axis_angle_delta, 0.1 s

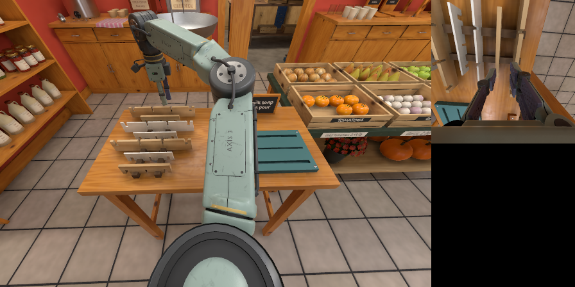R 816 210 128, -1 0 -100, 99 10 -1, 27. Base. Head 0 48. Camera 235 0 496, 67 0 -74, 0 -100 0

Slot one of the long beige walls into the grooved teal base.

position: 2.7 3.0 -1.7; rotation: -0.01 -0.13 -0.99 3.7
base: 0.0 0.0 0.0
